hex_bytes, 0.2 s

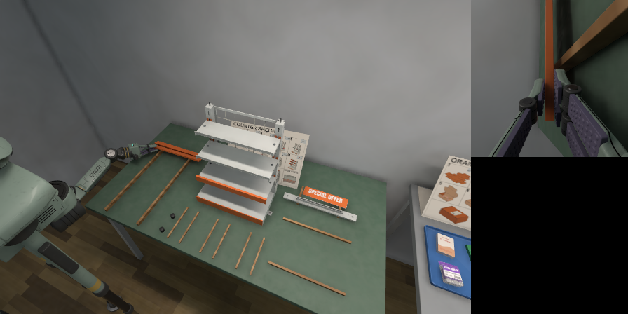R -541 1018 1124, 84 22 49, -11 96 -24, 10. Base. Camera 1796, -2 70 71, 100 2 0

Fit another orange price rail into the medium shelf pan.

82A6F07BC800800800FFF800800800
